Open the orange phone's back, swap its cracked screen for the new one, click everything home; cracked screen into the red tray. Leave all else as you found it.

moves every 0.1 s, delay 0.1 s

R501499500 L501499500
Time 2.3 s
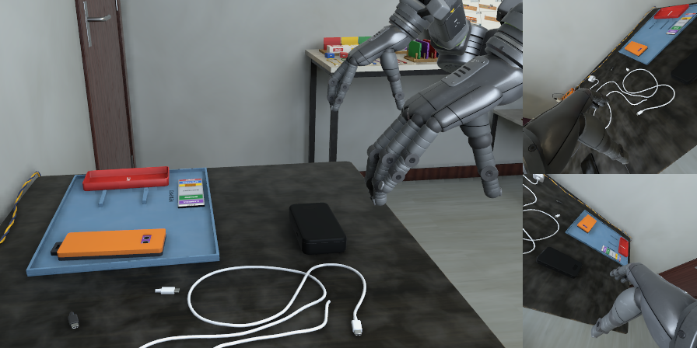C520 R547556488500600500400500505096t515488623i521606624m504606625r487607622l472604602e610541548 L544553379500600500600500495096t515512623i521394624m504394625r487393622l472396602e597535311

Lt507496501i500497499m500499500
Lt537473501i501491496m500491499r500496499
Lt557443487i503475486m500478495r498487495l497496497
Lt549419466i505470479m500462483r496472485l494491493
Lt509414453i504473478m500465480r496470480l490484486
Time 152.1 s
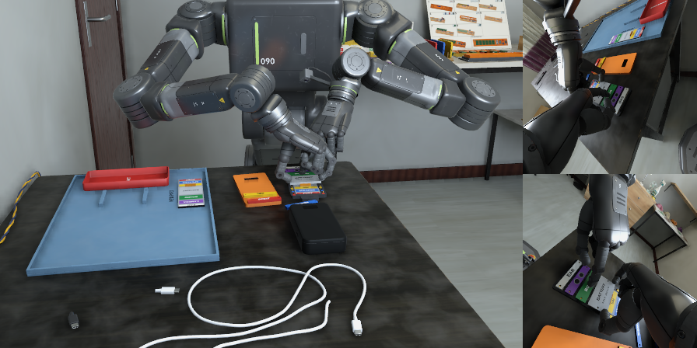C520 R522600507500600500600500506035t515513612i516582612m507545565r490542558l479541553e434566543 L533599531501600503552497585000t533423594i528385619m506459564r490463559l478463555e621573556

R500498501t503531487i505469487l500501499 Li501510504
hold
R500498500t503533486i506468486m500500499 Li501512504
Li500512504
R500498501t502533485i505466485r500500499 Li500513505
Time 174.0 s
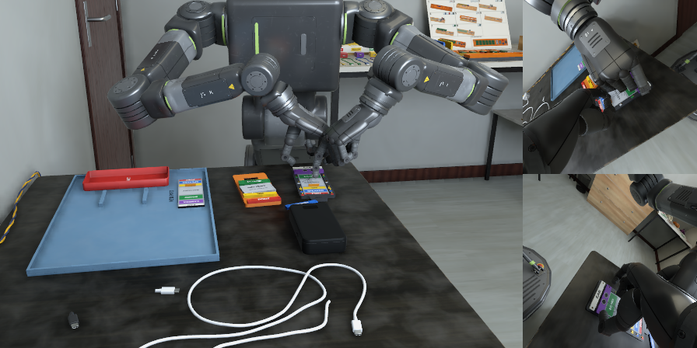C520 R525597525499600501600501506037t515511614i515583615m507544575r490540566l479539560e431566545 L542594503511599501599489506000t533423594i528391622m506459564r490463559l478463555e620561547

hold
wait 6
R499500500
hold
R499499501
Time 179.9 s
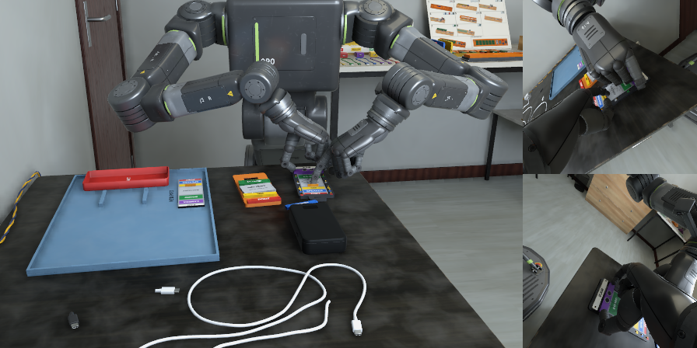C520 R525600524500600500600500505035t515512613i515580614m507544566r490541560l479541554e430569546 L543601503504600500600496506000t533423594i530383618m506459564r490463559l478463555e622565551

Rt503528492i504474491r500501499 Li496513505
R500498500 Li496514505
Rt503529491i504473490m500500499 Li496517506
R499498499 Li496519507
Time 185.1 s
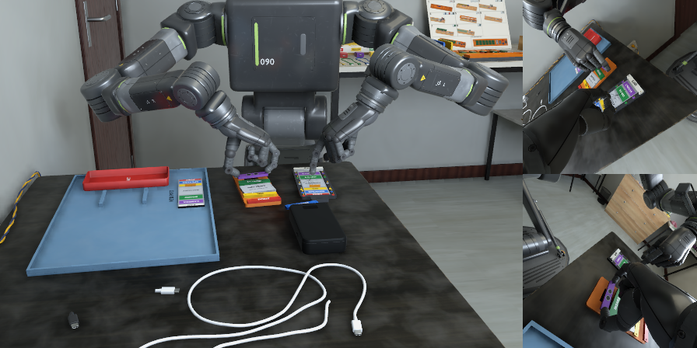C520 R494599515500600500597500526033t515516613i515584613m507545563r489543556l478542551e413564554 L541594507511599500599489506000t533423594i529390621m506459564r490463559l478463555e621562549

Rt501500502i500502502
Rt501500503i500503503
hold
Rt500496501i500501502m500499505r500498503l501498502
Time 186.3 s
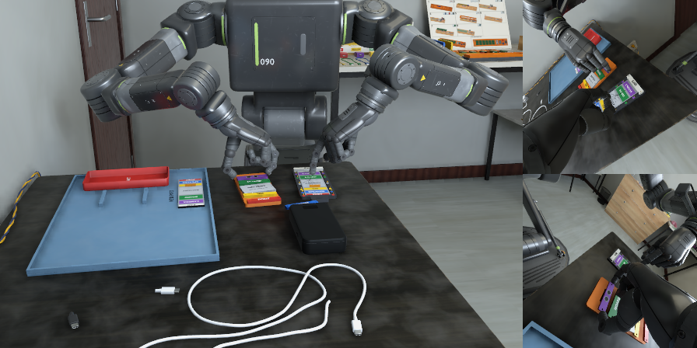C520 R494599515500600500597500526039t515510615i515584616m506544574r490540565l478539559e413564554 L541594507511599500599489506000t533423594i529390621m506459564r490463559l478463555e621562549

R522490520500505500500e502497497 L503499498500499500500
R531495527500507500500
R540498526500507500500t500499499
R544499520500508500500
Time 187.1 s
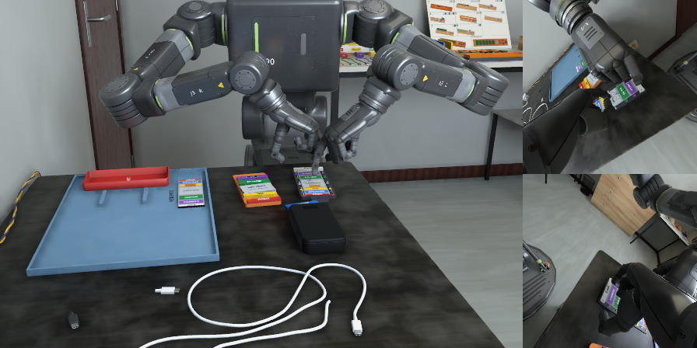C520 R521596527499600501600500509038t515511614i515583615m506544574r490540566l478539559e425566547 L542594506511599501599489507000t533423594i529390621m506459564r490463559l478463555e621562549

R510502501
R503500501500501500500
hold
hold
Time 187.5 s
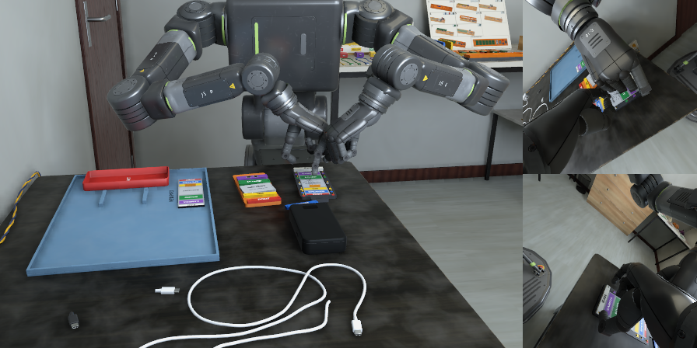C520 R525597528500600500600500506038t515511614i515583615m506544574r490540566l478539559e430567545 L542594506511599500599489507000t533423594i529390621m506459564r490463559l478463555e621562549

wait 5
R499499501
hold
hold
R499502501
R499506501499500500500
R499508501
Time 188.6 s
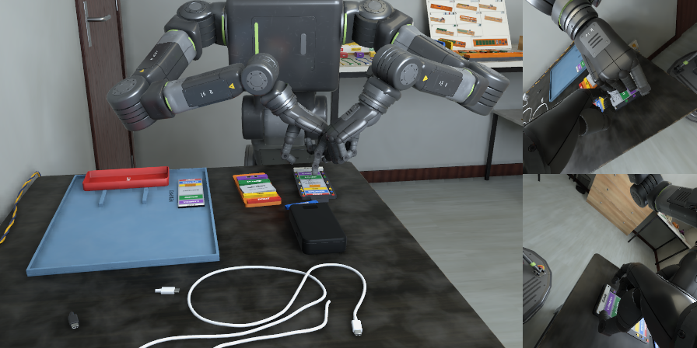C520 R525597528500600500600500506038t515511614i515583615m506544574r490540566l478539559e430568546 L542594506511599501599489507000t533423594i529390621m506459564r490463559l478463555e621562549

R499507501
R499506501
R499505501
R500503501
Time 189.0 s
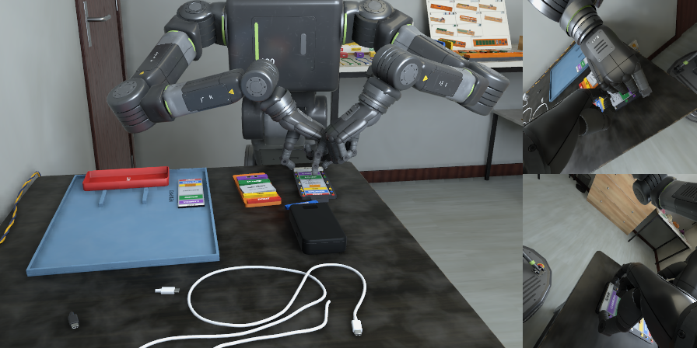C520 R525600528500600500600500506038t515511614i515583615m506544574r490540566l478539559e429569547 L542594506511599501599489507000t533423594i529390621m506459564r490463559l478463555e621562549

R499502501t500506499i501494499
R499503501m500500499r500500499l501500499 L499499501
R499504501m500500498r500500498
R499506501
R499507501i500496500l500500499
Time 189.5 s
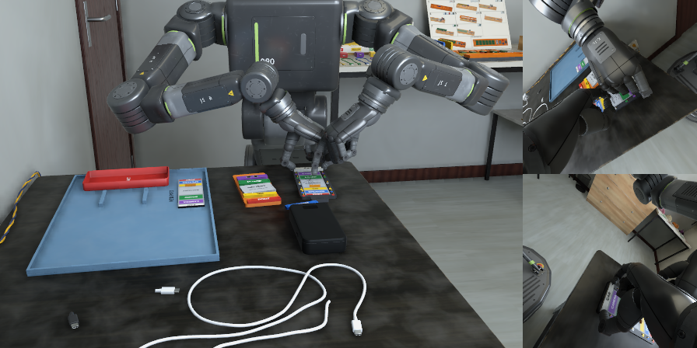C520 R525601528500600499600500506036t515512613i516582614m506544573r490540565l479539558e429569547 L542594506511599500599489507000t533423594i529390621m506459564r490463559l478463555e621562549

R499507501m500500499r500500499
R499507501
R499505501
R499503501
R499501501
R499500501
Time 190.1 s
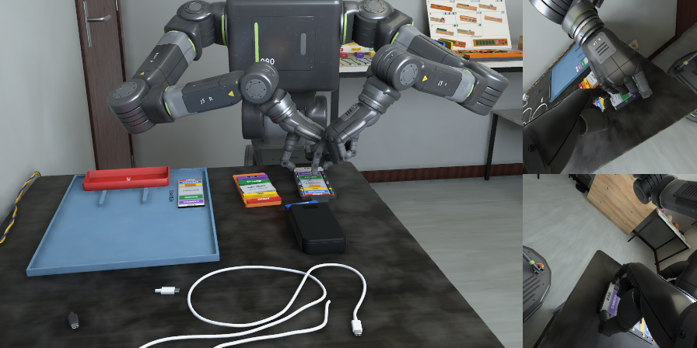C520 R525601528500600499600500506037t515511612i515582614m506544571r490540564l479539558e429570547 L542594506511599501599489507000t533423594i529390621m506459564r490463559l478463555e621562549

R499499501
R499498501
Rt500505499i500495499
R500498501t500505499i501494499r500500499l500500499
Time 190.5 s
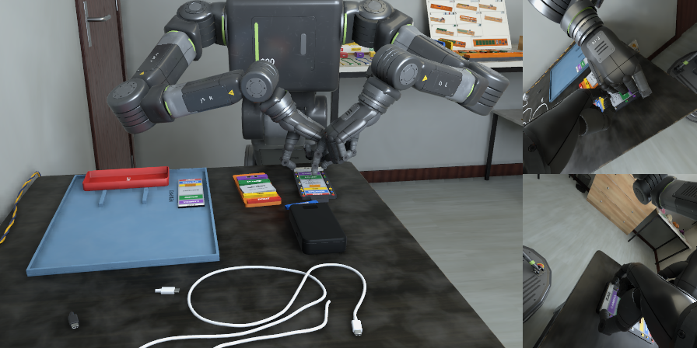C520 R525601527500600500600500506035t515513613i515581614m506544571r490540564l479539558e429569547 L542594506511599501599489507000t533423594i529390621m506459564r490463559l478463555e621562549

Rt500506499m500500499
Rt500507499i501493499
Rt500508499i501492498
Rt501509499i501491498m500500499r500501499
hold
Rt500511499i501490498l501500499
hold
Rt500512498i501488497m500500499r500500499 L502500501
Rt500513497i501487497 L506502501
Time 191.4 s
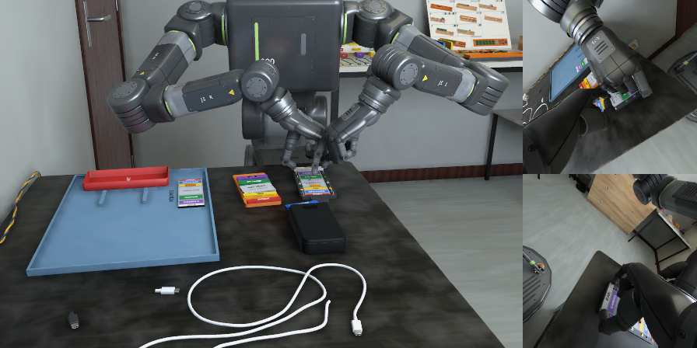C520 R525600528500600500600500506035t515513613i515581614m507544570r490541562l479539556e429569547 L542594506511599500599489507000t533423594i529390621m506459564r490463559l478463555e621562549

L507504501
Rt501515497i502485497l500501499 L505506501
R499499501 L501508501
Rt501516497i502484496m500500499r500500499 L499509501
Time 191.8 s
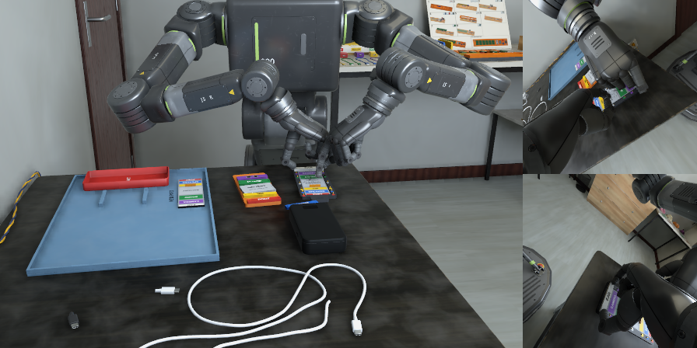C520 R525600528500600500600500506035t515513613i515581614m507544569r490541561l479540556e429569547 L544596506511599500599489507000t533423594i529390621m506459564r490463559l478463555e622562550

Rt501517496i502483495 L499509501
L501508501
Rt501519496i502482495 L502509501
Rt501520495i503481494 L503511501
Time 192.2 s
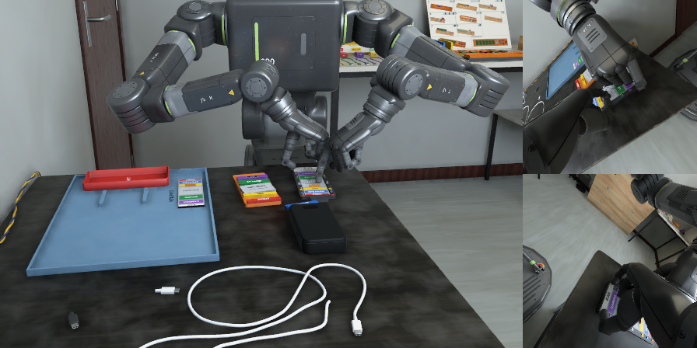C520 R525601528500600500600500506035t515513613i515581614m507544568r490541561l479540555e429569547 L544598506510599500599490507000t533423594i529389621m506459564r490463559l478463555e623564551

L503514502i499502501
Rt501521495i503479494m500500499r500501499l500500499 L504516502i499503501
Rt502522494 L503517502
Rt502523494i503478493 Li498506502
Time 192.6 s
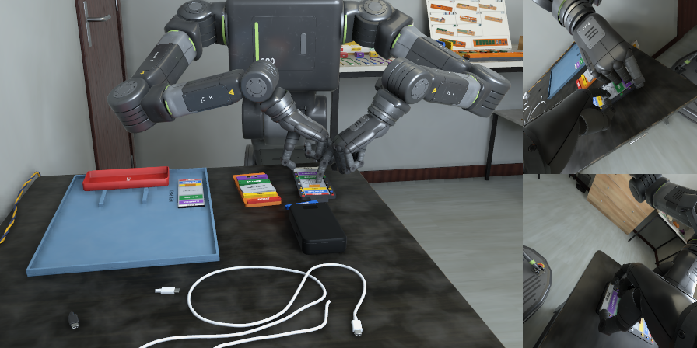C520 R525601528500600500600500506035t515512613i515581614m507544568r490541560l479540555e429569547 L545600506506600500600494507000t533423594i530386620m506459564r490463559l478463555e624564553

Li498506502
Rt502525493i504477492
R500497501 Li497507503
Rt502526493i504475492m500501499r500500499 Li497508504
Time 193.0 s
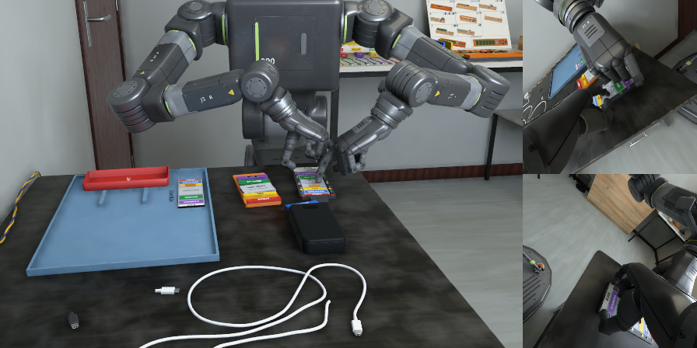C520 R525601528500600500600500506035t516512613i516581614m507544567r490542560l479540554e429569547 L546600506504600500600496507000t533423594i530385618m506459564r490463559l478463555e625565554

R500497501 Li497509504
R500496501t502528492i503474490l500501499
Li496510504
Rt502529491i503472490m500500499 Li496510505
R499498500 Li496511505
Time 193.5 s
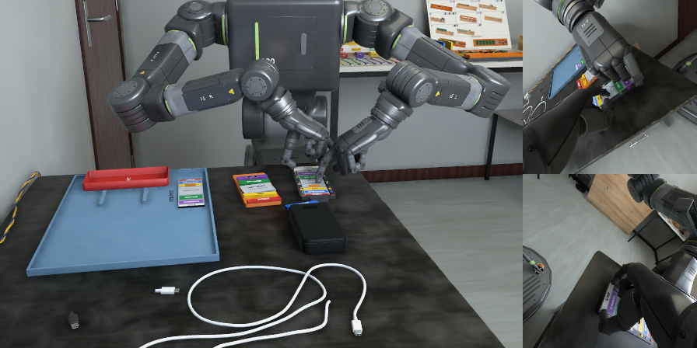C520 R525600528500600500600500506035t516512613i515581614m507545566r490542559l478541553e429569547 L546600506504600500600496507000t533423594i530385619m506459564r490463559l478463555e625565554

Rt502531490i505471489r499500499 Li497512505
Li497515506
R499498500t502532490i505470488m500500499
Rt503533489i506469487r500501499l500500499 Li496516506
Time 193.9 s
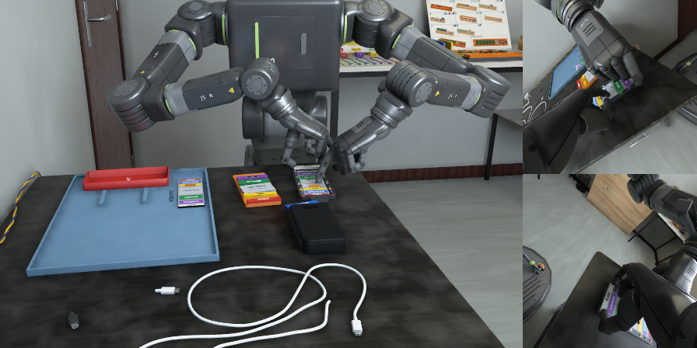C520 R525599528500600500600500506035t516513613i515581614m507545565r490542558l478541553e429569546 L545600506504600500600496506000t533423594i529386620m506459564r490463559l478463555e625565554

Li497514505
Rt503534487i506468486 Li497514505
Li497515505
Rt503535487i503466485
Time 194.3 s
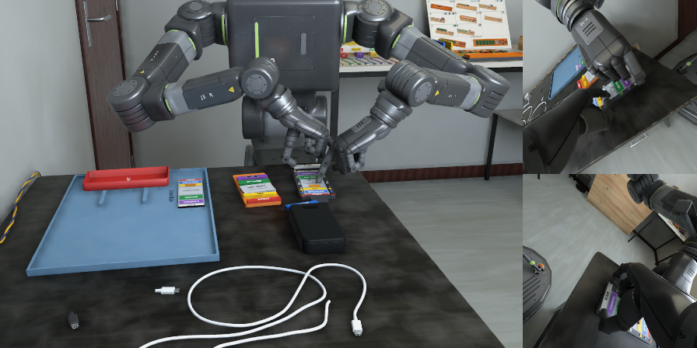C520 R525599528500600500600500506035t516513614i519581614m507545565r490543557l478541552e429569546 L545600506504600500600496506000t533423594i529387621m506459564r490463559l478463555e624565554

hold
Rt503536486i495465483m500500499r500500499 Li496516505
Rt511536485i485467483
Rt516536485i483467482l501500499
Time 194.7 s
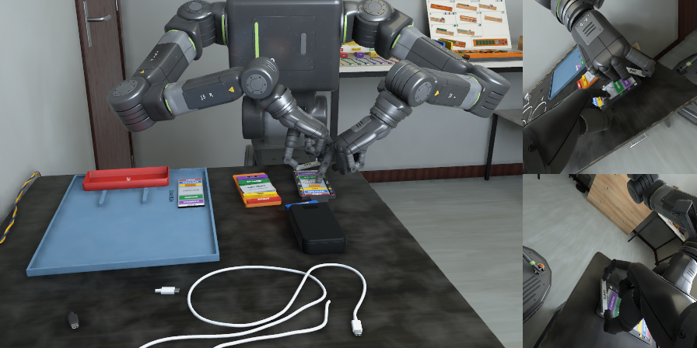C520 R525599528500600499600500506030t507516613i536578614m507545564r490543557l478541552e429569546 L545600506504600500600496506000t533423594i529387621m506459564r490463559l478463555e624565554

R499500499t516537484i492462480 Li497516504
R499500498i503461482 Li497517504
Li497518504
Li496520505
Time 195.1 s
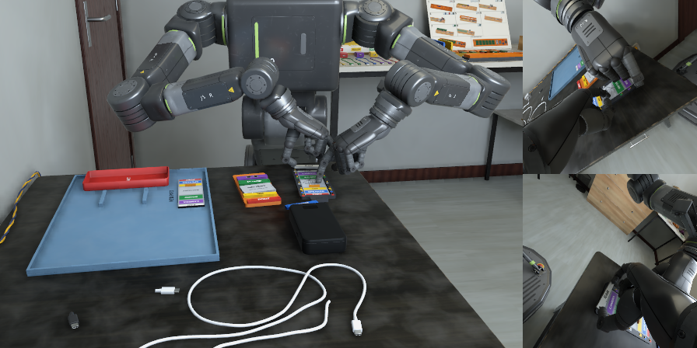C520 R525599528500600500600500506034t520515613i515583614m507545564r490542557l478541551e429569546 L545600506504600500600496506000t533423594i529388620m506459564r490463559l478463555e624565554

Li496519505
hold
R499499500 Li496520505
R495491499500499500500t501536484i508460481m500501499r500501499l500501500
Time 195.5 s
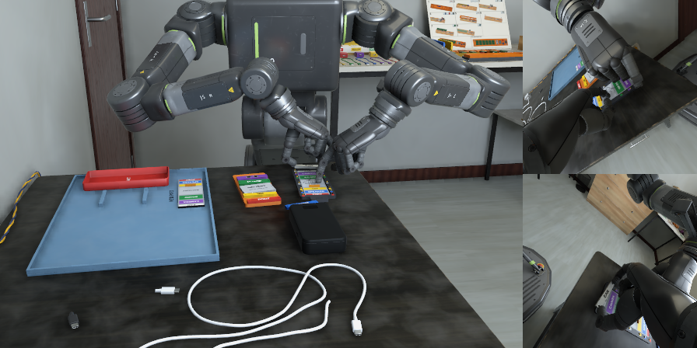C520 R525599527500600499600500506033t522516614i514583614m507545564r490542557l478541551e429569546 L545600506504600500600496506000t533423594i529388620m506459564r490463559l478463555e624565554

R489484497500497500500 L503514501
R474486492500493500500 L499512501i497520505e495497493
R460495489501489500500 L494509501i497521506
R450499486501487500500t500536484 L491507501i497519506
